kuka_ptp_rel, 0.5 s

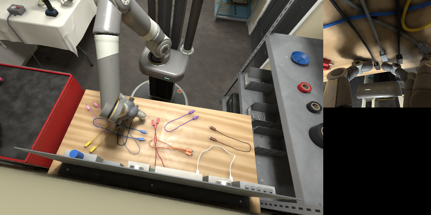R joints 36 29 38 114 -38 86 90, 412 -18 858, -48 7 -88, -25 -97 6, 20, tips 0 -23 158, 30 123 158, 0 21 160, -30 124 157. Torso joints 645. Base. Camera 760 216 1666, -45 -11 -89, -30 95 3

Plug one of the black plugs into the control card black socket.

GRIP(9.4)
SET_thumb({thumb_x 0.0, thumb_y 5.6, thumb_z 0.2})
SET_index({index_x 0.0, index_y 4.7, index_z -3.8})
SET_middle({middle_x 0.0, middle_y -5.9, middle_z 0.7})
